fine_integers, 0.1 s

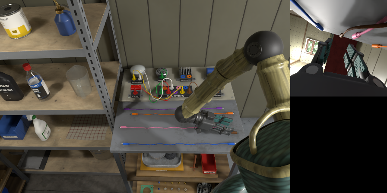R 529 -158 876, -30 -90 -32, 95 -31 -1, 46. Base. Camera -71 274 1845, 68 -5 -73, -17 -98 -9
52888,-15808,87572,17082,12454,-12371,4618,0,0,0

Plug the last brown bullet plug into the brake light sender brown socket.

52761,-16297,87252,17239,12493,-12178,1920,-3,0,-2
